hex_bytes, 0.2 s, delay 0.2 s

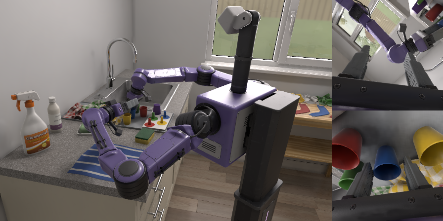R -168 598 1317, -26 96 14, -48 0 -88, 57. L -143 454 1073, 54 0 84, -75 45 48, 66. Base. Camera 1555, 2 41 91, 100 -4 0

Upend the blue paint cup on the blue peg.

7FB8017F68008008007408008008008008008004CC800800800
